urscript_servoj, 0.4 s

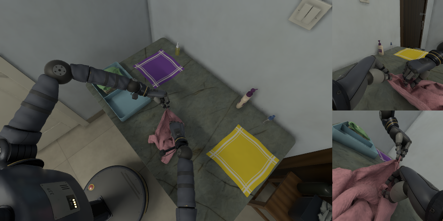R joints 63 29 -79 77 103 -23 -40, 630 10 41, 21 39 -89, 42 79 45, 9, tips 15 30 124, 15 64 125, 6 43 74, -10 40 66, -21 39 59. L joints 106 30 -143 77 53 25 89, 662 93 132, 0 -64 -77, -85 40 -34, 0, tips 15 -44 125, 16 -57 127, 6 -45 63, -10 -43 56, -22 -42 51. Torso joints 603. Base. Camera 422 -203 876, 27 34 -90, 76 -65 -2
servoj([1.0937, 0.5074, -1.3802, 1.3425, 1.7925, -0.4011, -0.6943]) # right
rq_move(230) # right
set_thumb([0.015, 0.030, 0.124]) # right
set_index([0.015, 0.064, 0.125]) # right
set_middle([0.006, 0.043, 0.074]) # right
set_ring([-0.010, 0.040, 0.066]) # right
set_little([-0.021, 0.039, 0.059]) # right
servoj([1.8555, 0.5303, -2.4893, 1.3514, 0.9261, 0.4405, 1.5552]) # left
rq_move(255) # left
set_thumb([0.015, -0.044, 0.125]) # left
set_index([0.016, -0.057, 0.127]) # left
set_middle([0.006, -0.045, 0.063]) # left
set_ring([-0.010, -0.043, 0.056]) # left
set_little([-0.022, -0.042, 0.051]) # left
set_torso([0.603])
set_base([0.000, 0.000, 0.0000])

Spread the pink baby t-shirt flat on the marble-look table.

servoj([1.0927, 0.5066, -1.3789, 1.3408, 1.7938, -0.4020, -0.6964]) # right
rq_move(248) # right
set_thumb([0.015, 0.034, 0.124]) # right
set_index([0.015, 0.060, 0.125]) # right
set_middle([0.006, 0.043, 0.075]) # right
set_little([-0.022, 0.039, 0.059]) # right
set_thumb([0.021, -0.091, 0.098]) # left
set_index([0.026, -0.011, 0.097]) # left
set_middle([0.006, -0.044, 0.063]) # left
set_ring([-0.011, -0.043, 0.055]) # left
set_base([0.000, 0.000, 0.0002])
